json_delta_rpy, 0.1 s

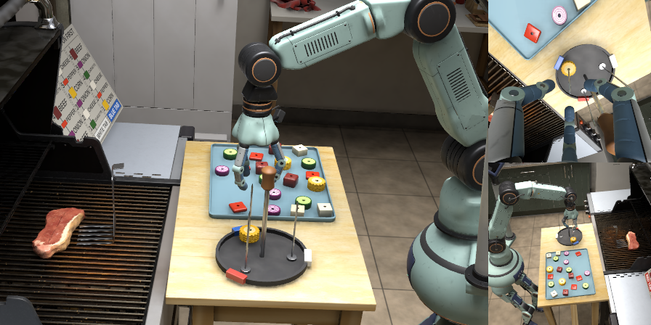R 410 278 1109, -3 3 -100, -72 70 4, 52, tips 0 -34 146, 30 17 147, -30 17 146. Base. Camera 18 1499 1832, 28 -83 -47, -94 -35 6

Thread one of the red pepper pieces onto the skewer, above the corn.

{"arm": {"position": {"x": 4.0, "y": -6.2, "z": 5.1}, "rotation": {"roll": 0.0, "pitch": -0.1, "yaw": -2.2}}}
